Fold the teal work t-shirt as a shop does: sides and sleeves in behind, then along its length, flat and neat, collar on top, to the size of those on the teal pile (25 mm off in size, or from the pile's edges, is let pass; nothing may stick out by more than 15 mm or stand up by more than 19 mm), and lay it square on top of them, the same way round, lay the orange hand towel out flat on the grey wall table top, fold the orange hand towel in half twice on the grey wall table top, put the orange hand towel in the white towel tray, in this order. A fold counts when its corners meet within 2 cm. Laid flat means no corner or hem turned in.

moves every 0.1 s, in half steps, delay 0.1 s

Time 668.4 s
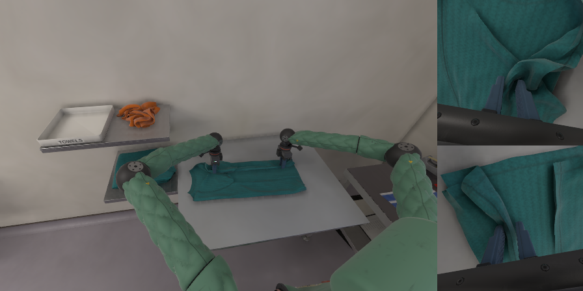C542 R604737461502598479512479403020e697647395 L498735449499598482488517598019e428641358

hold
hold
hold
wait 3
R502494490500500500503 L502492490500500500503
R502486486500500500507 L503484484500500500507
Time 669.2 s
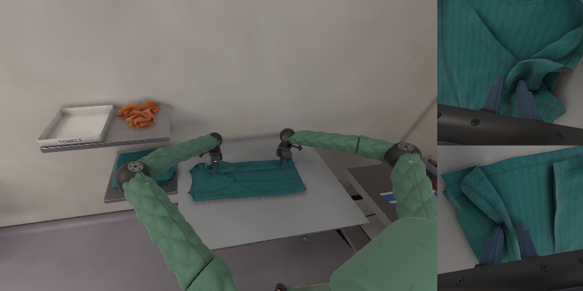C542 R604737461502598479512479403023e698647395 L498735448500598482488518598022e427641358

R502472486503500499500e495492502 L504468486502500501500
R504460491504500500505e498484499 L503454495504500502505
R512450497508500502500e504484497 L504442506506500505500
R521446503510500502507e513482491 L507438519507500508507e522474515
R530446512514500502500 L512440535512500508500e534474527
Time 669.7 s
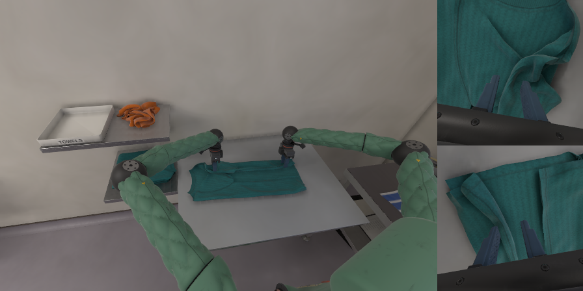C542 R606727460502599484512484402042e702640392 L498723449497599486488513598041e427635357

R537460515514500502505 L514456544512500508505e540480532
R541476526514500502500 L511476556512502508500
R538492531514500502500 L509494564511502505500
R534496531511500501500 L505506560510500502500
R526496525509500500504 L504508548508500502504
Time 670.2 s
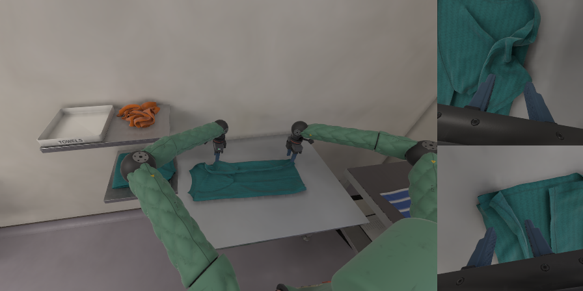C542 R615722467500600496512496401047e710638387 L501718463492600496488503599046e435633363

R518496517 L502506534
R513496510504500500500 L502502523504500502500
R507496503 L499500511e524508520
hold
hold
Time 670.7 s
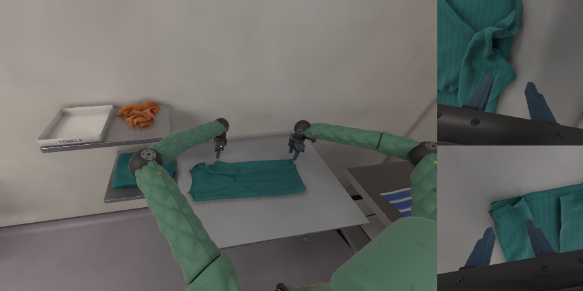C542 R619722470500600500512500401051e711638386 L502720469490600499488500599050e439633366

hold
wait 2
L504502500498500499500
L506508501494500499497
L510516502487500498500
L511522505483498499500
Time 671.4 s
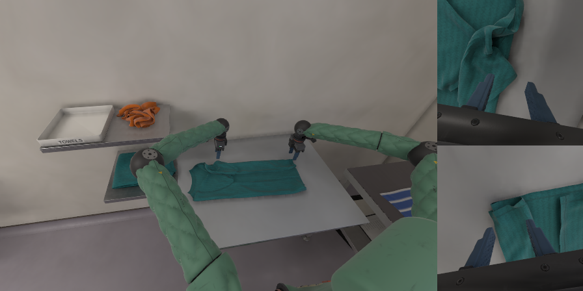C542 R619722470500600500512500401051e711638386 L502721470491599496488503599047e441635368

L512530503478498499500
L510534502477498498500
L505542498484498497500
L501542498492500498500e535538525
L497536496
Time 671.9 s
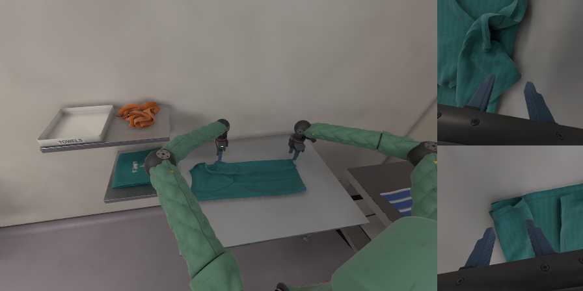C542 R619722470500600499512500401051e711638386 L505731471493597479486520597047e449643375

L499528497
L499522497
L499516497
L501506498
hold
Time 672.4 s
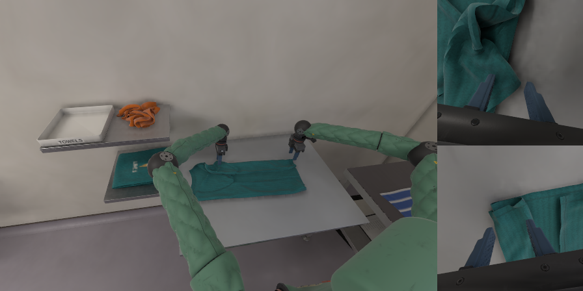C542 R619722470500600500512500401051e711638386 L505738471493597478487521597047e449646375

hold
hold
hold
L499498497500500500493
L498498499
hold
